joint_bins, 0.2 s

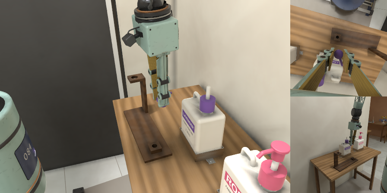R joints 5 28 136 18 14 -28, 567 -20 222, 6 7 -100, -11 99 6, 29. Torso joints 155. Camera 408 -598 578, 16 84 -51, 97 -23 -7

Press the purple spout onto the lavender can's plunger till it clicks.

128 122 121 107 134 121 2 128
